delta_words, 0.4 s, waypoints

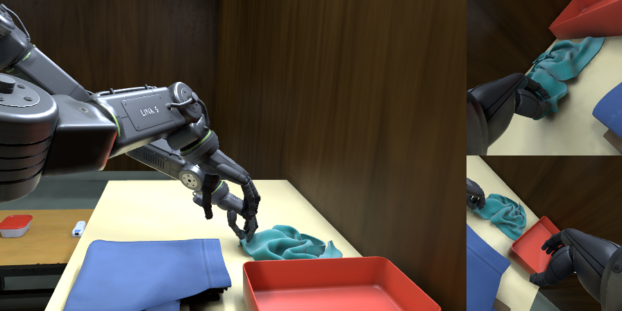R 1 251 647, 0 100 0, 97 0 25, 50, tips 12 8 104, 18 71 105, 4 71 105, -10 71 102, -23 73 92. L 44 423 921, 14 99 1, -99 14 2, 0, tips 14 -39 102, 19 -51 105, 3 -47 104, -10 -44 102, -23 -46 92. Base. Camera 454, 1 23 97, 100 -4 0

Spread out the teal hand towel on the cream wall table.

R away 1 open 1t500500500i500500500m500500500r500500500 L up 31 away 6 tipaway 0t504470479i497524489m501509495r500501500l500501500 B500499500
